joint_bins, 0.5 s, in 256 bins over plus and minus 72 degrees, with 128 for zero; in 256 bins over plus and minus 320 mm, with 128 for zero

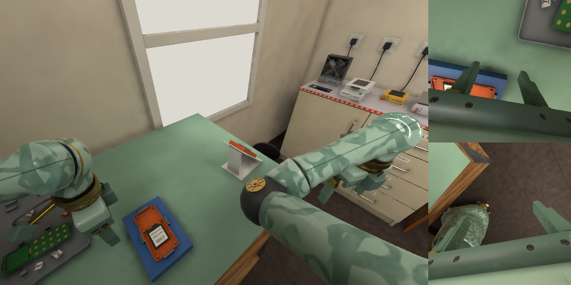R joints 73 -21 67 120 50 149 29, 402 -424 47, 0 0 -100, 2 -100 0, 110. L joints 92 47 -83 123 121 -114 51, 438 181 57, 0 0 -100, 88 48 0, 68. Torso joints 218. Base. Camera 204 -18 462, 75 -17 -63, -21 -98 0

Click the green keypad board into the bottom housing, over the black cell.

128 128 128 128 128 128 128 255 119 155 138 116 124 133 87 157 128 128 128 128
